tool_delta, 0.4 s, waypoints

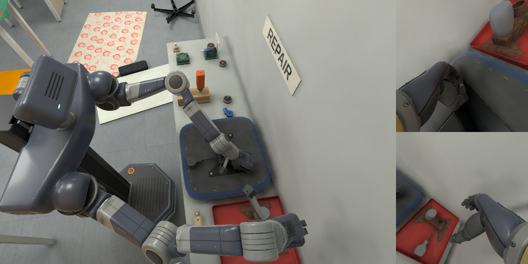R 215 679 61, 0 100 1, 97 0 24, 88, tips 15 -5 124, 20 98 126, 4 98 125, -13 99 122, -28 99 105. L 193 978 340, 5 100 -2, -98 5 21, 0, tips 17 -34 106, 19 -56 108, 6 -43 69, -10 -40 62, -21 -39 56. Base. Camera 1039, -2 87 49, 100 2 0

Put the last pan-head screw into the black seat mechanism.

R500500500500500500501t500500500m500500501r500500500l500500501 L500500501500500500505t500504501i500496500m500500500r500500500l500500500
